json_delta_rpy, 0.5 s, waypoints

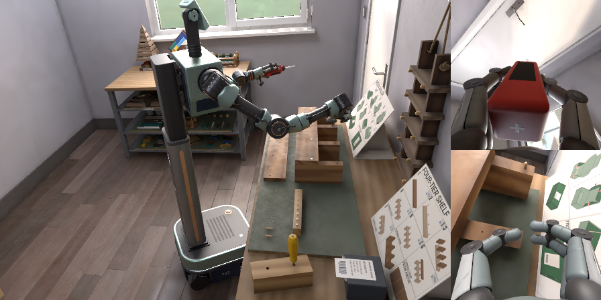R 688 -239 939, 35 60 -72, 93 -32 19, 12, tips 0 -15 129, 12 14 131, -12 14 131. L 588 271 1087, 100 -2 1, 2 65 -76, 35, tips 0 25 144, 12 -28 147, -12 -27 147. Base. Camera -308 -1622 1784, 23 83 -51, 94 -32 -10

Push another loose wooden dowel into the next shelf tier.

{"right": {"position": {"x": -0.3, "y": -4.1, "z": -23.1}, "rotation": {"roll": -0.2, "pitch": 0.1, "yaw": -0.1}, "thumb": {"thumb_x": 0.0, "thumb_y": -1.2, "thumb_z": 1.1}, "index": {"index_x": 0.0, "index_y": -0.5, "index_z": 0.0}, "middle": {"middle_x": 0.0, "middle_y": 0.2, "middle_z": 0.4}}, "left": {"position": {"x": 1.2, "y": -0.1, "z": 0.0}, "rotation": {"roll": 0.0, "pitch": 0.1, "yaw": 0.0}, "grip": 0.16, "thumb": {"thumb_x": 0.0, "thumb_y": -34.7, "thumb_z": -17.9}, "index": {"index_x": 0.0, "index_y": 28.2, "index_z": -9.3}, "middle": {"middle_x": 0.0, "middle_y": 26.3, "middle_z": -8.3}}}
